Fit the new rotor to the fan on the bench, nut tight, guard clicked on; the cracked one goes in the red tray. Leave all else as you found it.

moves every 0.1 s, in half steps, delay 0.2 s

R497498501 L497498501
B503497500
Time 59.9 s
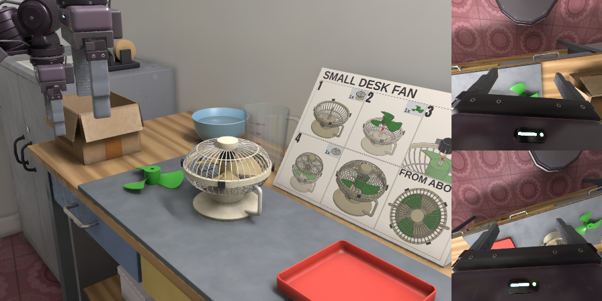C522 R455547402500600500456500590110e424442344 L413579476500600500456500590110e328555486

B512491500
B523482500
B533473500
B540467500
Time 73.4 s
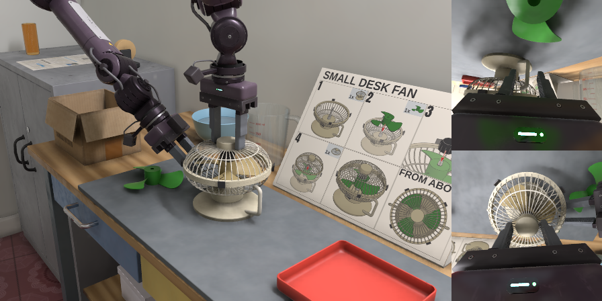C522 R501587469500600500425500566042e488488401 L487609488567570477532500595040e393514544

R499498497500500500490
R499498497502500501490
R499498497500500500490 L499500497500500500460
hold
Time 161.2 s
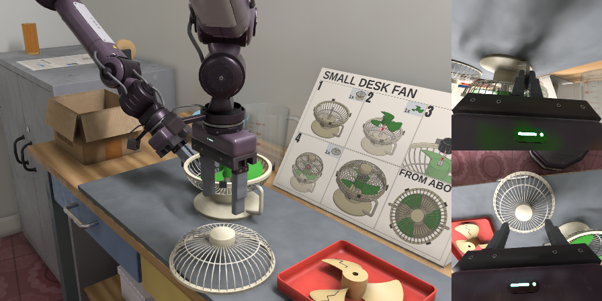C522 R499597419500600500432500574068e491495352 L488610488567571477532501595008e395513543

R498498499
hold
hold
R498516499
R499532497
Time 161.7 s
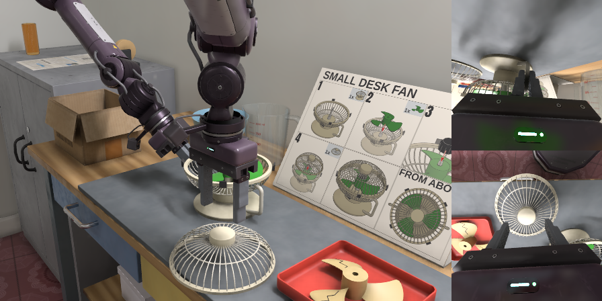C522 R499597418500600500432500573068e491495352 L488610488567571477532501595008e396513543

R499540497
R499538497
R498532499
R498524499
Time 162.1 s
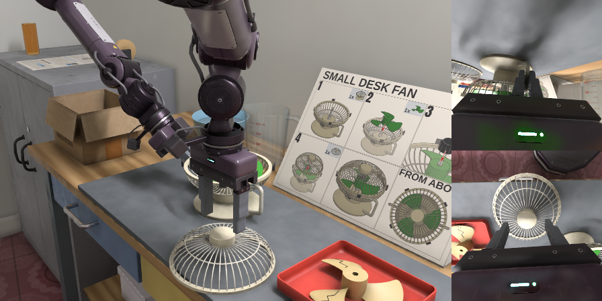C522 R499605418500600500432500573068e491499354 L488610488567571477532501595008e396513543

R498514499
R499508497
hold
hold
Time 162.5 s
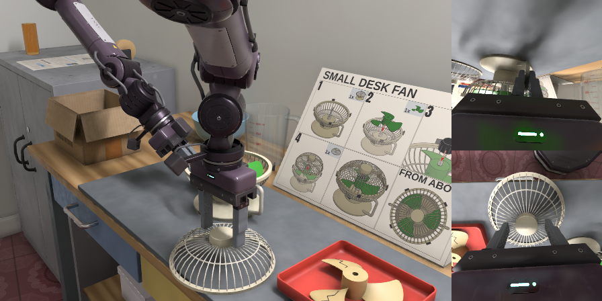C522 R499609418500600500432500573068e492501355 L488610488567571477532501595008e396513543

R498498499500500500460
R498498499500500500460
R498500499500500500460
hold
R499498497500500500460
R499498497500500500460
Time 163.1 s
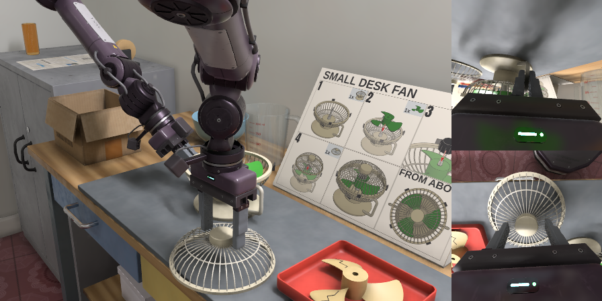C522 R499609418500600500432500573060e492501355 L488610488567571477532501595008e396513543

R498498499500500500490
R498498499500500500490
R499498497500500500490
hold
hold
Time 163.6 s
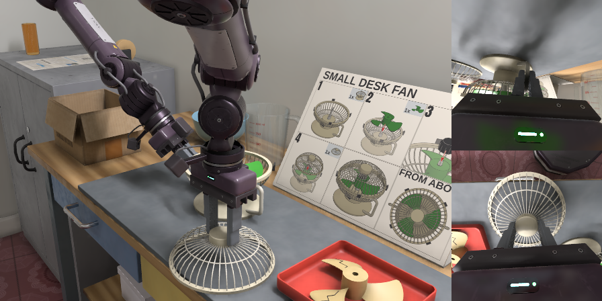C522 R499609418500600500432500573041e492501355 L488610488567571477532501595008e396513543

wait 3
R498474499
R498448499
R500422500
R498404499
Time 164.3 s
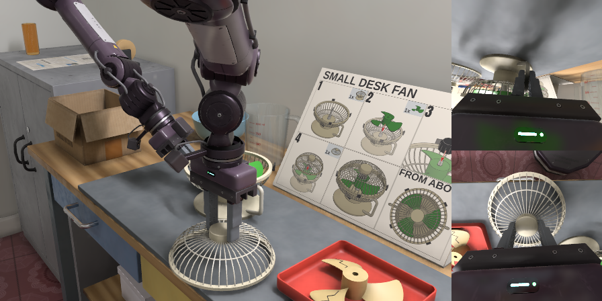C522 R499604418500600500432500573041e491499353 L488610488567571477532501595008e396513543

R499394504e495448490
R499396515500500500500e497436508
R500414542e503428546
R502436573e509440577
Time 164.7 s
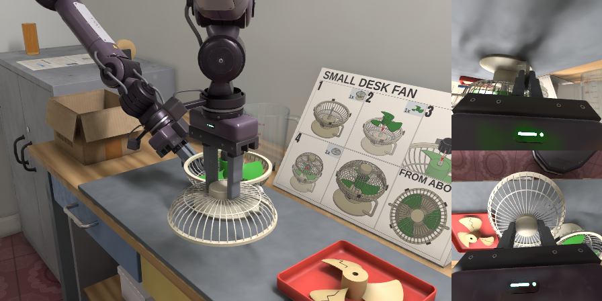C522 R499580421500600501432500573041e490488351 L488610488567571477532501595008e396513543

R505466595e513470598
R506490606e511494608
R503502607e505504612
R504504605e498510609
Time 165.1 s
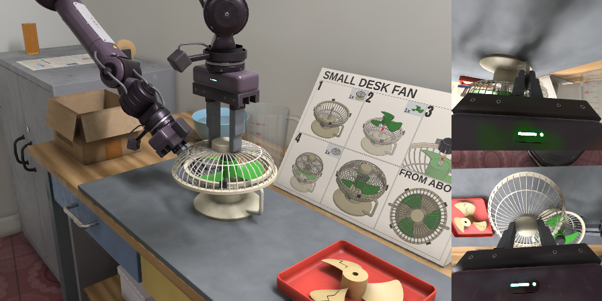C522 R500574439500600500432500573041e492480370 L488610488567571477532501595008e396513543

R503504601e490510602
R502502592
R502502575
R501500553
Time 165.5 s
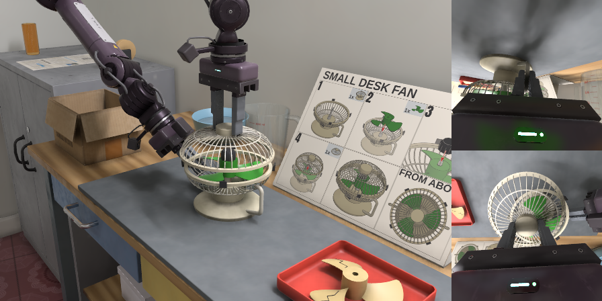C522 R501575462500600500432500573041e490482392 L488610488567571477532501595008e396513543

R500500525
hold
R499498496
hold
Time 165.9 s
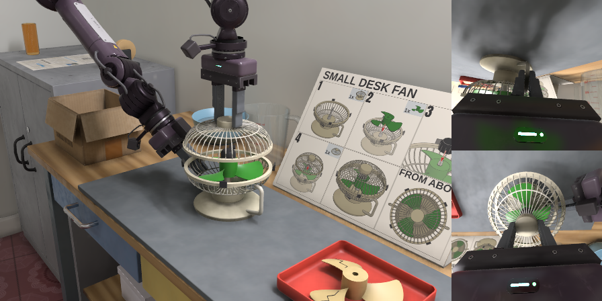C522 R502575470500600500432500573041e488483400 L488610488567571477532501595008e396513543

R499500497
R501508498
R501518498
R499522497
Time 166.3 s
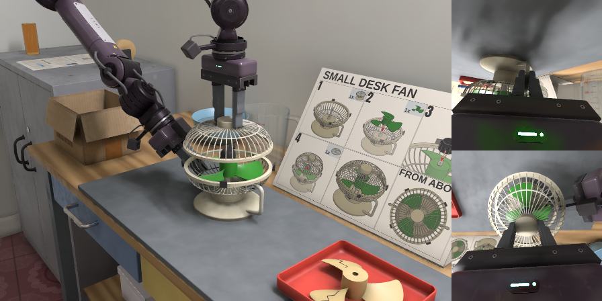C522 R502577470500600500432500573041e488483400 L488610488567571477532501595008e396513543

R499522497
R499524496
R499526496
R499522497
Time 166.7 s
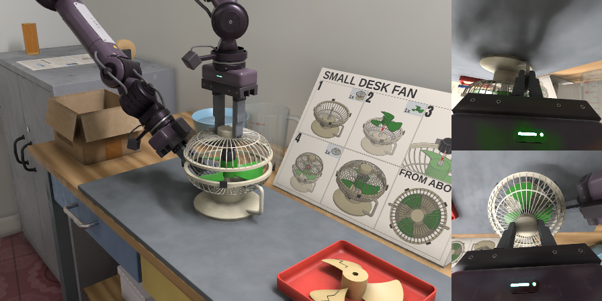C522 R502582470500600500432500573041e488487401 L488610488567571477532501595008e396513543

R499516497
R499512497
R499512496
R499512497
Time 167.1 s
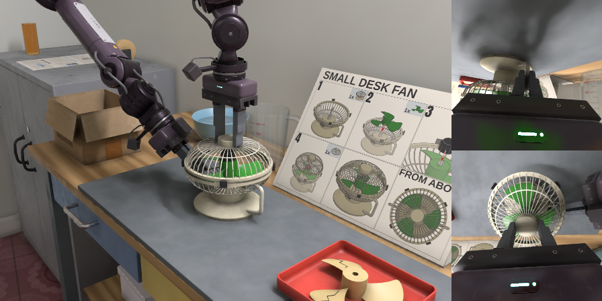C522 R502586470500600500432500573041e488489402 L488610488567571477532501595008e396513543

R499516497
R499520497
R499522497
hold
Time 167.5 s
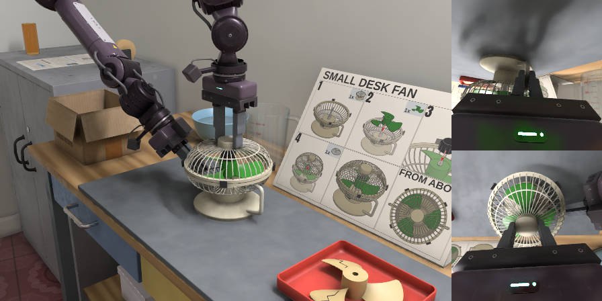C522 R502586470500600500432500573041e488490402 L488610488567571477532501595008e396513543

hold
R499510497
R499498497e500496500
R499494497e499494502
Re499496502
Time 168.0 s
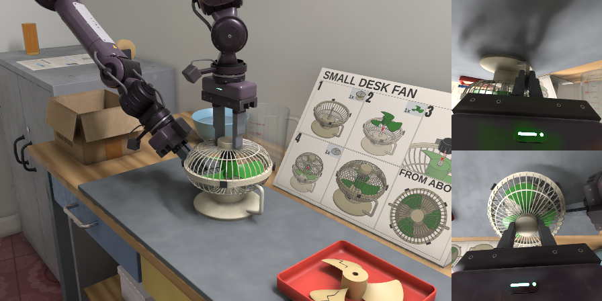C522 R502586470500600500432500573041e488489402 L488610488567571477532501595008e396513543

R499492497
hold
hold
R499494497
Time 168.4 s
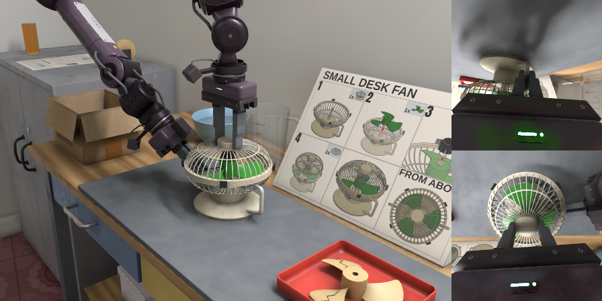C522 R502586470500600500432500573041e488489402 L488610488567571477532501595008e396513543

R499496497500500500540 L499498497503500499539
R499496497500500500540
R499496497500500500540
R499498497500500500537
hold
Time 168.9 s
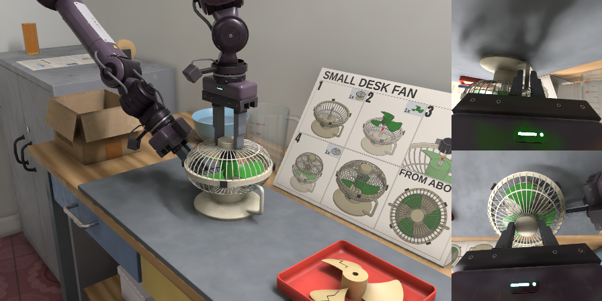C522 R502586470500600500432500573060e488489402 L488610488567571477532501595028e396513543

hold
R497496497 L498496499
R497474497 L486484504
R498450495 L471468509
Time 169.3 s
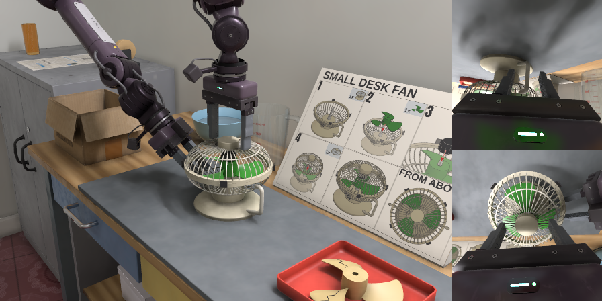C522 R502586470500600500432500573082e488489402 L488610488567571477532500595047e396513543

R498432495 L457454513
R497426497e491452497 L452446515
R499432497e486448504 L457452515
R497448497e488462504 L466462512
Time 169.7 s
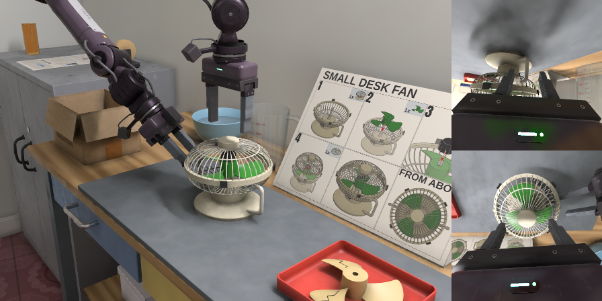C522 R502573470500600500432500573082e488481400 L480601491567571477532500595047e385508547

R499472497e492482504 L482478504
hold
hold
hold
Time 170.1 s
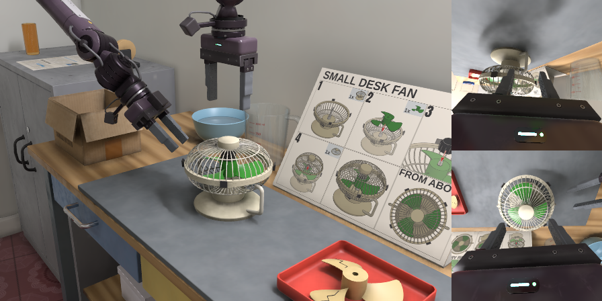C522 R502566470500600500432500573082e486475399 L475596493567571477532500595047e378505549

hold
hold
hold
hold
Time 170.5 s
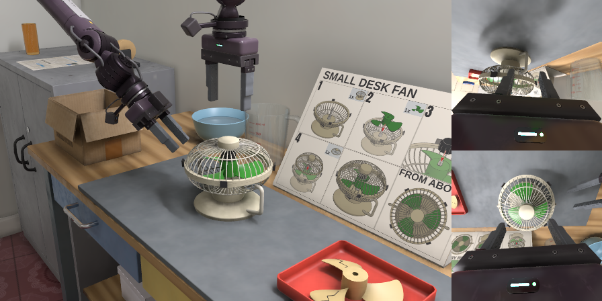C522 R502566470500600500432500573082e486475399 L475596493567571477532500595047e378505549

hold
hold
hold
hold
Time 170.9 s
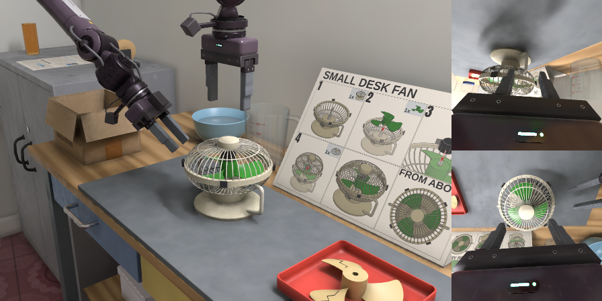C522 R502566470500600500432500573082e486475399 L475596493567571477532500595047e379505549

hold
hold
hold
hold
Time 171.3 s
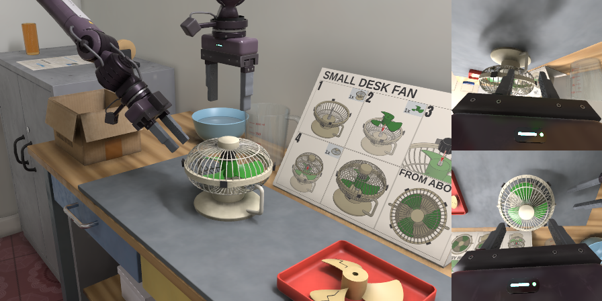C522 R502566470500600500432500573082e486475399 L475596493567571477532500595047e379505549

done
